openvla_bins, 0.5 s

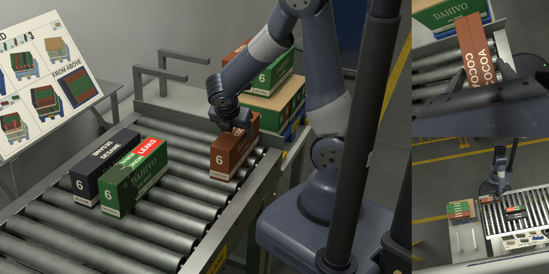R 90 -17 1431, 24 46 86, 90 23 -37, 74. Base. Camera 1699, 0 -85 -52

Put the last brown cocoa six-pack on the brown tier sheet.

128 136 133 127 128 128 172 128 128 128
